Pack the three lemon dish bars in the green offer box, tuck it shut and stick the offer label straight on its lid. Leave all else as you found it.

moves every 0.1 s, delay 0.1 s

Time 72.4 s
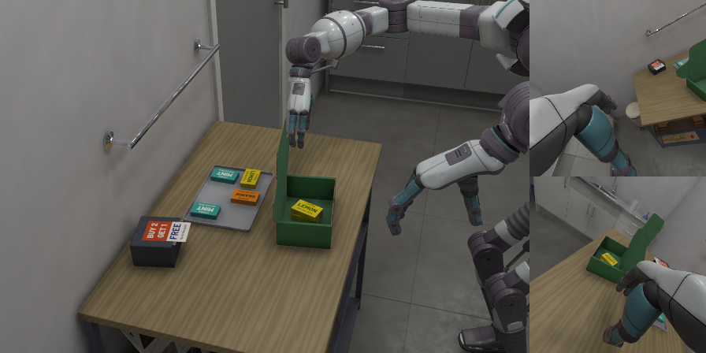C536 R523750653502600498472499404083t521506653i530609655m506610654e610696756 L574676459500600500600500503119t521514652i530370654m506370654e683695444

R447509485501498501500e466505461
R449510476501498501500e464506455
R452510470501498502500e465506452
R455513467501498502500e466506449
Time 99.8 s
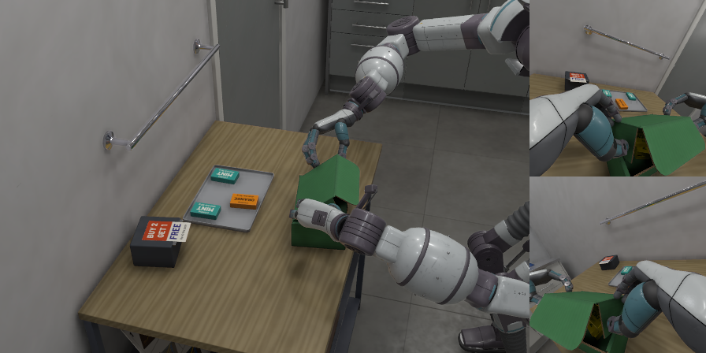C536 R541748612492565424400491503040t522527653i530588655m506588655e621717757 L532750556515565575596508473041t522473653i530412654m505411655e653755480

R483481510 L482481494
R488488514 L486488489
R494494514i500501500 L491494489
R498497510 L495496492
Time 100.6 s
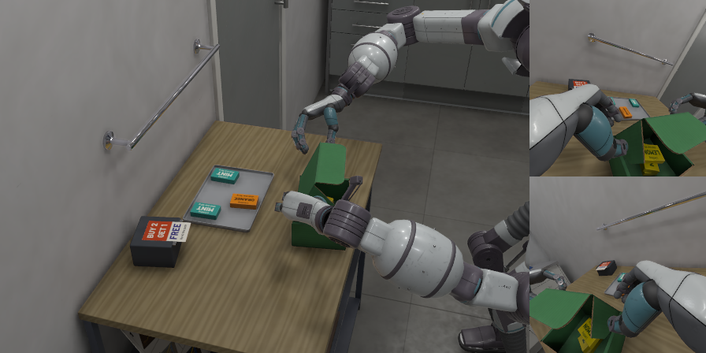C536 R534740619493565424400492503040t521528653i530588655m506588655e620709760 L524741552515565574596508473040t521472653i530412654m505411655e644751481

hold
R501499500500501500500 L501499500500499500500
R503498499500502502500 L503498500501497502500
R507495497500505506500 L506495501502494505500
R511491494499509510500 L511492502503491509500
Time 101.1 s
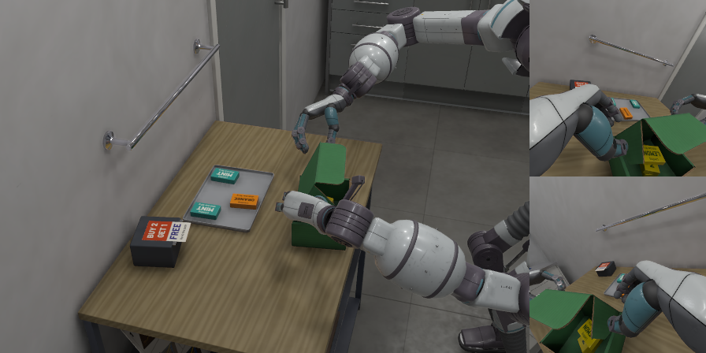C536 R534740618490565425401490505040t521528653i530588655m506588655e621710760 L524741552512565575597510476040t521472653i530412654m505411655e645751481

R512488492499511512500 L514489504503489511500
R512488490499511511500e501527489 L515490506504489511500
R510491489499508509500e498521487 L513492508503492508500
R507496487499505505500e495516487 L511497510502496504500
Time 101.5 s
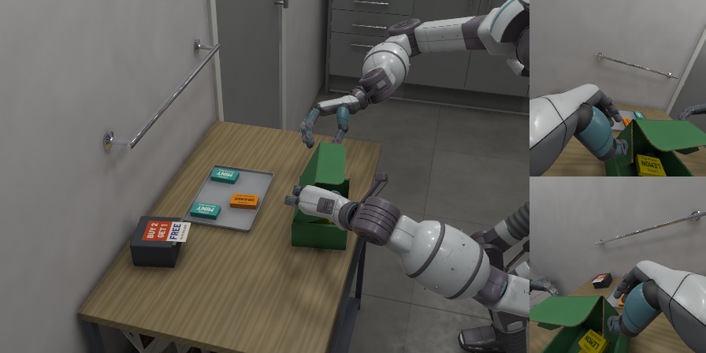C536 R538735615470561427405476518040t521528653i530588655m506588655e623720758 L529737554492561578597524491040t521472653i530412654m505411655e657756479

R508501487500502502500 L511501510501499502500
R513507490 L515508507
R518512493500499500500 L518512502500502500500t501501500
R520516496501496500500 L520515499499504500500
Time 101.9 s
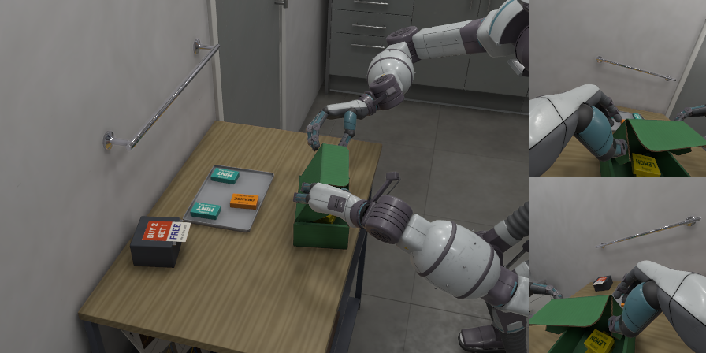C536 R542736611467561428406473521040t521528653i530588655m506588655e622725754 L534738557489561579596527493039t520472653i530412654m505411655e664759480

R519519498502494500500 L519518497499506500500
R516522500502492500500e511497510 L516521496498508500500t502500501
R515525499502493499500e510498509 L514524496498507500500
R514526499 L514525497t500499500
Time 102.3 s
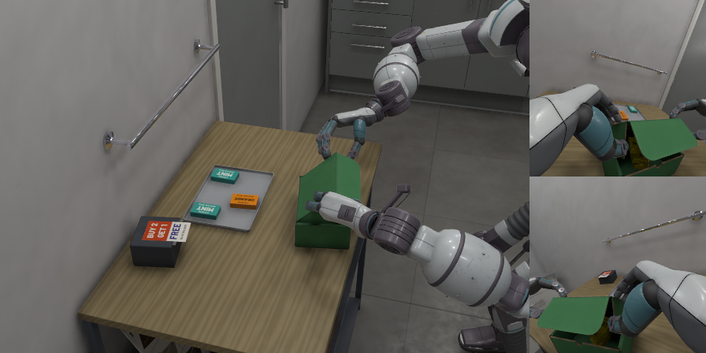C536 R550743610472562426405472512040t521528653i530589655m506588655e626727756 L542745556495562578595527484041t522473654i530412654m505411655e671760479

R514526497500499499500 L513524498500500499500t499500500
R512525497499503500500 L512523499501497499500
R506521497499504500500 L506520500501496500500i500500501
R498514498499504500500i500499500 L499514502501497500500
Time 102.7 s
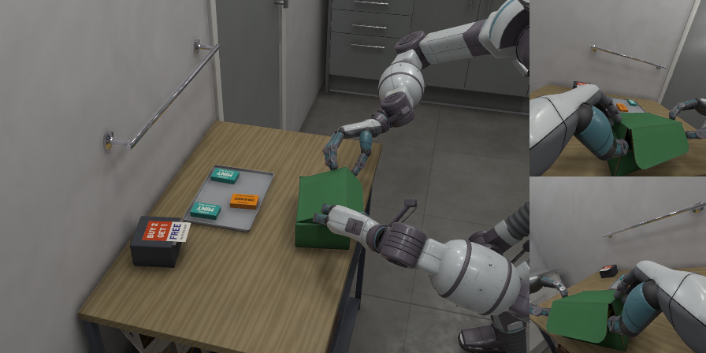C536 R555753610472562427405473513040t521528653i530589655m506588655e631732756 L547755555495562578595527485041t521472654i530412654m505411655e678762479

R490507500e497503496 L490507502500498500500
R484504502 L484505503
R481502503500500499500 L481504503
R480501502 L480502503t496500499
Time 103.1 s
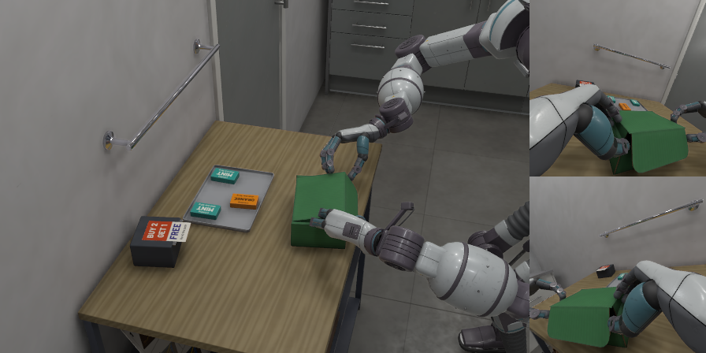C536 R551755610470561427405472516040t521528653i530588655m506588655e631735754 L543757555493562578595527488040t525472654i530412655m505411655e678764481

R482498502500498497500t501500500 L482499502499502498500t495500499
R486493503501495494500 L485494501498505495500t494501499
R486485504501492491500e481462509 L485486499497507492500
R485478504500491488500e478452510 L484478499497508489500
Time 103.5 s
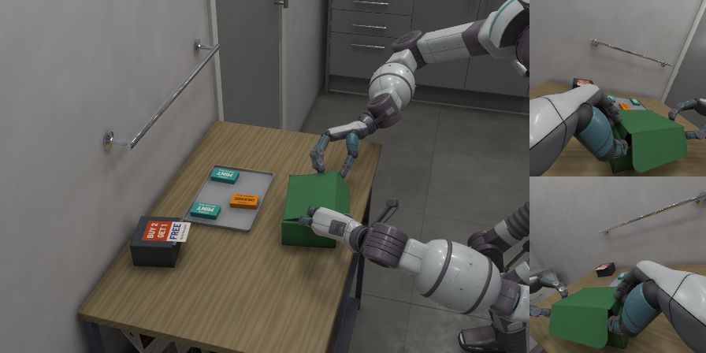C536 R545754611477563426403478511040t521527653i530588655m506588655e627731755 L537755556500563578596522483041t520473653i530412655m505411655e669762482

R482473505500493488500e479453508 L482473499497507489500t501500500
R480473507500496491500i500501500e483460505 L479472499498505491500
R483477509500498494500 L480478497499502494500t502499501
R487483513500499497500 L484483491
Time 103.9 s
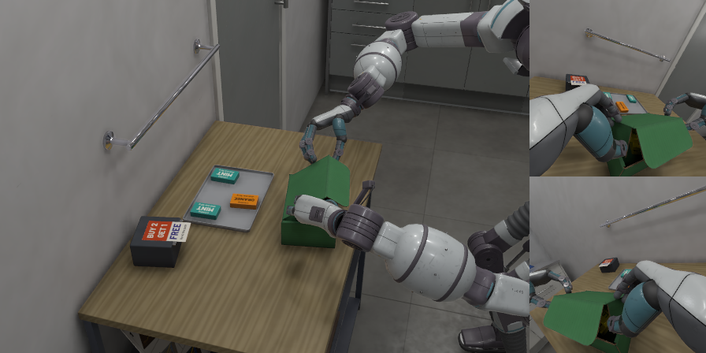C536 R538744613492565424400491503040t522528653i530588655m506588655e620714758 L530746556515565575596508473041t520473653i530412655m505411655e652753479

R493490514500499498500 L490490489
R497495511 L495495490
R499498507500500500500 L497498494
L499500497
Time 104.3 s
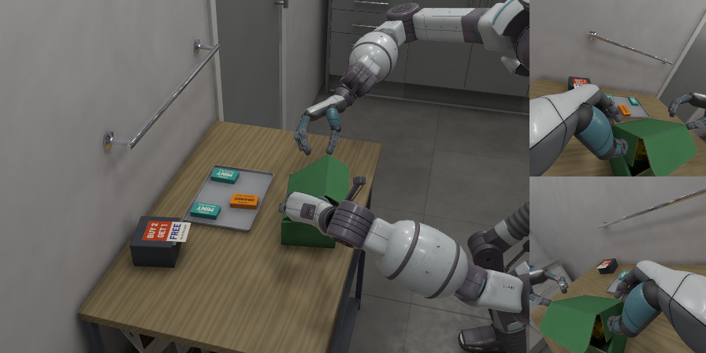C536 R536740618494565424400494502040t522528653i530589655m506588655e620707761 L526742552516565575596507474040t521472654i530412655m505411655e646750479

hold
hold
hold
R502496498499500500500t500498500i500501500m500502500 L502496501500500499500t500501500i500499500
R503492496t500495500i500505500m500505500 L504492504501500499500t500504500i500496500m500496500
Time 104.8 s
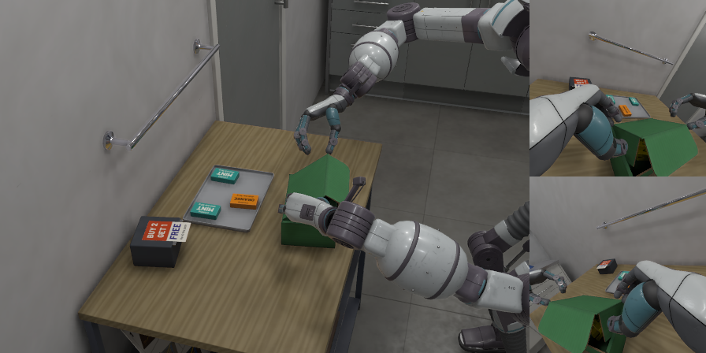C536 R536740618494565424400494502040t522528653i530589655m506588655e620707761 L526742552516565575596507474040t521472654i530412655m505411655e646750479

R504487492498500498500t500492500i500508500m500508500 L508486510502498498500t500508500i500492500m500493500
R504484486498502497500t500489500i500511500m500510500 L511485516501496496500t501510500i500490500m500490500
R502488478499505494500t500488500i500511500m500511500e481502484 L510488524500494494500t501511500i500489500m500489500
R500497472500507492500t500488500i500511500m500512500e474507476 L507497528498492493500t500512500i500489500m500489500
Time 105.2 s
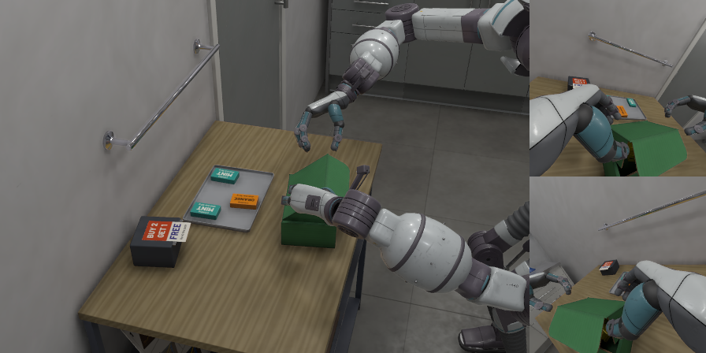C536 R537735614495563422400497504059t521518653i530598655m505598655e619707760 L530737556516563576597503477057t521480654i530403655m505403655e647749478

R497508472501508491500t500488500i500511500m500512500e474511473 L503509528497492492500t500512500i500489500m500489500
R496517476501507492500t500489500i500511500m500511500e479514475 L501518523497493492500t500512500i500489500m500489500
R496523485501505493500t500489500i500511500m500511500 L500523515498496492500t500511499i500489499m500489499
R497525494500502493500t500489500i500511500m500511500 L499525507499498493500t500511499i500489499m500489499
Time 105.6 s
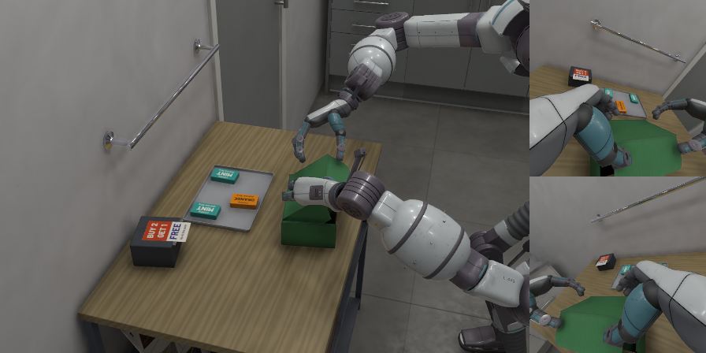C536 R536739604495564423401508514087t521504653i530612655m505612655e609710750 L531741567515564575599491487085t521494654i530389655m505389655e645749478

R498519499t500489500i500511500m500511500 L498519502500499495500t500512500i500489500m500489500
R498513500500500497500 L499513501t500510500m500491500
R499507500 L499506501499500499500t500509499i500495500
hold
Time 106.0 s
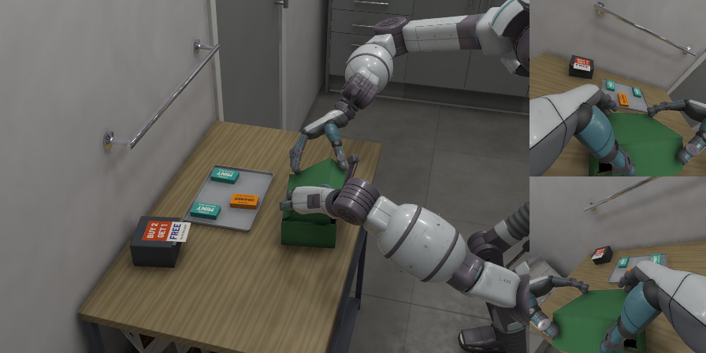C536 R535746603498564423402515515112t521492653i530625655m505624655e608714747 L531747568518563575598485489112t522509653i530377655m505377654e645751480

L500500500
Lt500498500
Lt500497501
Rt500502500i500497500m500497500 Lt500498501i500504500m501504500
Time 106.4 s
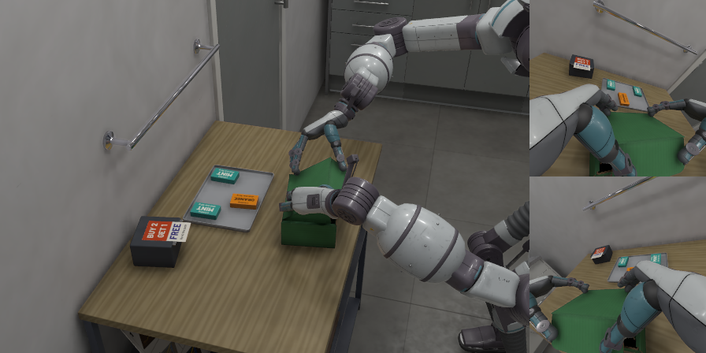C536 R535746603498564423402515515113t521491653i530625655m505625655e608714747 L531748568519564574598485489115t522511653i530375655m505376654e645751480

Rt500506500i500493500m500494500 L499501500t500496501i500507500m501507500
R499501500500500501500t500509500i500491500m500491500 L499501500500500501500t500495501i500510500m500510500
R498502500t500498500i500490500m500489500 L498502500t500499500i500510500m500511500
R497503500500500501500t500499500i500499500m501500500 L498503500501500501500t500498500i499500500m500501500
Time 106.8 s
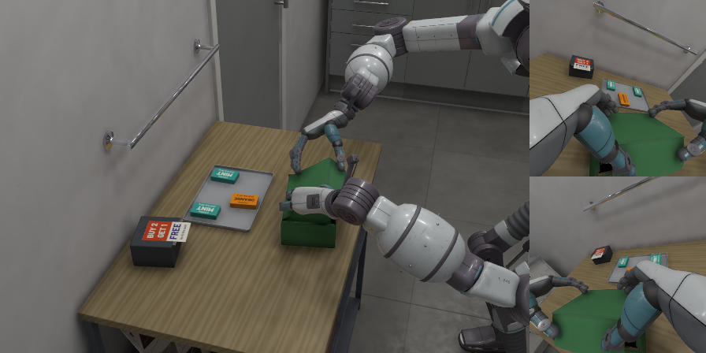C536 R535746603497564423402514515100t522497653i530616655m506619655e608714747 L530748568518564574598486489104t522508653i530384655m506382654e645751480

R497503500500500501500t500505501i500501500m500501500 L497504501501500501500t500493502i500500501m500500501
R498503500500500501500t500514502i500498501m500501500 L498504501500500501500t500486503i500503501m499500501
R497503500500500502500t500516502i499494501m500497500 L497503501500500501500t500485503i500507501m499503500
R497503500 L498503501500500501500t500487502
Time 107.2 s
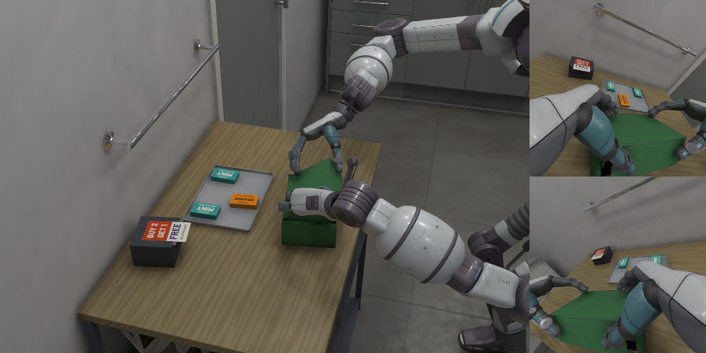C536 R534747603496564423402512515095t521501655i530614655m506618655e608715747 L530749568517564575599488488097t522503655i530388656m507383655e645752481

R497504500500500501500t500509500i500496500m500496500 L497504500500500501500i500503500m499504500
R497504500500500501500 L497505500500500501500t500492500i500502500
R497506500500500502500t500506500i500498500m499496500 L497507500500500501500m499504500
R499509500500500503500t500507500i500498500m499495500 L499510500500500503500t499493500i500502500m499505500
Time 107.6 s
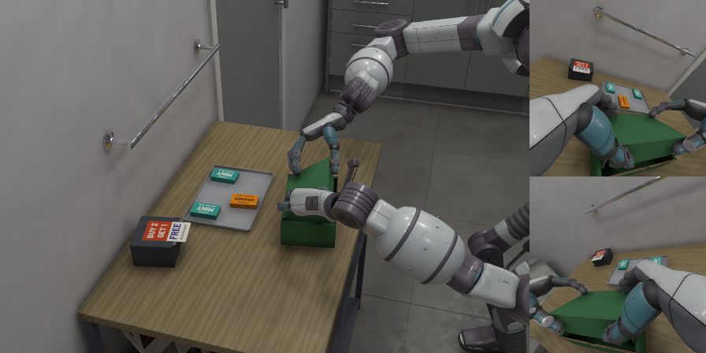C536 R533748603495564423402509515084t522508655i530608656m507616654e608716747 L529749568515564575599490488088t523496655i530392656m507384654e645752481

R502512499501500506500i500497500m499495500e505509500 L502513500501500506500t499493500i500502500m499505500
R504514499501500509500t500507499m499495500 L504516500501500509500i500503499
R506516498501500510500t500507499 L506518499502500510500t499493500m498506501
R506515499501500508500t500507499i500498499m498493500 L505517499501501508500t498493499i500502499m498507500
